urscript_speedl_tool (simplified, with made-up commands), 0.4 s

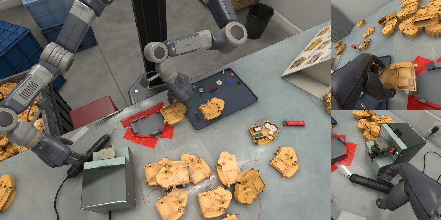R -338 657 235, 12 95 28, 73 10 -68, 60, tips 15 10 124, 23 84 125, 6 85 125, -10 40 66, -21 39 60. L 26 678 418, -3 100 -4, -82 0 58, 39, tips 15 -10 124, 15 -83 125, 6 -45 63, -10 -43 56, -22 -41 51. Base. Camera 738, -4 86 51, 100 4 0

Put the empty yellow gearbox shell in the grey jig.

right: speedl(in_tool([0.000, 0.000, 0.000, 0.00, 0.00, 0.00]), a=5)
right: rq_move(94)
right: set_thumb([0.000, 0.000, 0.000])
right: set_index([0.000, 0.000, 0.000])
right: set_middle([0.000, 0.000, 0.000])
right: set_ring([0.000, 0.000, 0.000])
right: set_little([0.000, 0.000, 0.000])
left: speedl(in_tool([0.167, 0.125, 0.015, 0.01, 0.04, -0.01]), a=5)
left: rq_move(193)
left: set_thumb([0.000, 0.000, 0.000])
left: set_index([0.000, 0.000, 0.000])
left: set_middle([0.000, 0.000, 0.000])
left: set_ring([0.000, 0.000, 0.000])
left: set_little([0.000, 0.000, 0.000])
set_base([0.000, 0.000, 0.000])
